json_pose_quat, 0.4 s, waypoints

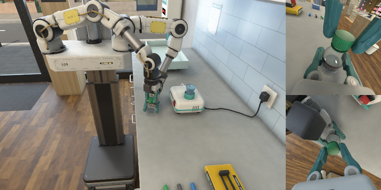R 262 300 1003, 1 0 -100, 63 78 1, 28. L 268 299 939, 93 -26 -26, -26 -96 0, 46. Camera 950 210 1496, -82 6 -56, 8 100 -1
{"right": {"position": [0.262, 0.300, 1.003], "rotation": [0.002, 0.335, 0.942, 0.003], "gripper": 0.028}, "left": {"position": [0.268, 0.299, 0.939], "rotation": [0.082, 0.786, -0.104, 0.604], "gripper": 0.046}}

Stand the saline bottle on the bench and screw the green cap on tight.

{"right": {"position": [0.261, 0.300, 1.002], "rotation": [0.001, 0.445, 0.895, 0.001], "gripper": 0.018}, "left": {"position": [0.269, 0.299, 0.939], "rotation": [0.081, 0.788, -0.103, 0.602], "gripper": 0.037}}
